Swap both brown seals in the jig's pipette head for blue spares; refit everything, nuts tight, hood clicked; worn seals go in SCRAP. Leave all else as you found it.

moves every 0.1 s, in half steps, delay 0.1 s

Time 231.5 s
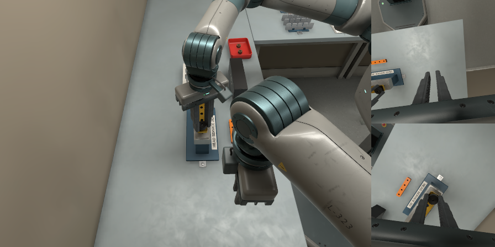C552 R505646360500600500406500467027e544577436 L522622297500600501499501400016e578567234

R500498500500652500500e508472489
R500498500498652499500
R500498500498650499500
R500498500498650499500
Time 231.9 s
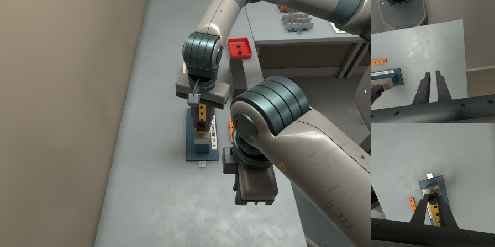C552 R505646360500600500413500550027e545573435 L522622297500600500499500400016e578567234

R500498500498654499500
R500498500500656500500e512466482
R500498500500658500500
R500498500499658502500
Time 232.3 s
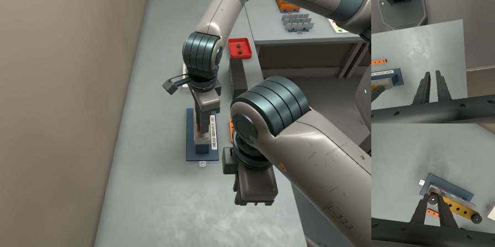C552 R505646360500600500482500598027e547568434 L522622297500600501499501400016e578567234

R499498502499658502500
R499498502500658500500
R499498502500658500500
R499498502500658500500e519462469
